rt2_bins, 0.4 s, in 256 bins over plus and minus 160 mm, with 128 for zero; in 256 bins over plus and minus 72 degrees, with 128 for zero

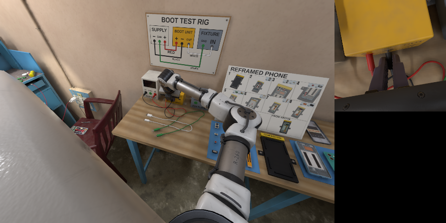R 773 416 53, 44 14 -89, 31 -95 1, 10. Base. Camera 235 50 549, 59 44 -68, 60 -80 0

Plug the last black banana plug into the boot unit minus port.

0 131 129 128 128 128 128 255 128 128 128
